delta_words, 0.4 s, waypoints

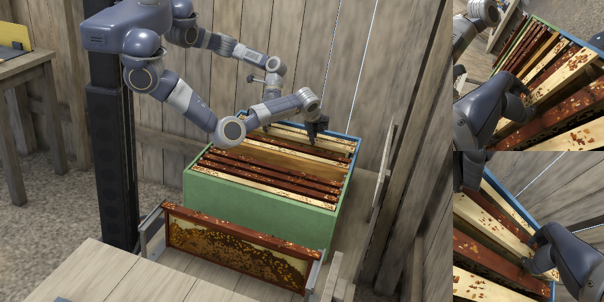R 371 783 1398, 21 98 -4, 39 -5 92, 10, tips 14 29 124, 16 64 125, 7 45 63, -10 43 56, -22 42 51. L 205 783 1468, 17 98 -13, 39 5 92, 10, tips 15 -30 124, 16 -65 125, 7 -45 63, -10 -42 56, -22 -42 51. Base. Camera 983, 3 52 85, 100 -6 0

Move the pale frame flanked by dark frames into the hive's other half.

R left 5 up 149 near 9 tipaway 0 close 10t506541479i507460478m500500500r500500500l500500500 L left 4 up 150 near 9 tipaway 0 close 10t506461480i507538480m500500500r500500500l500500500 B500500500
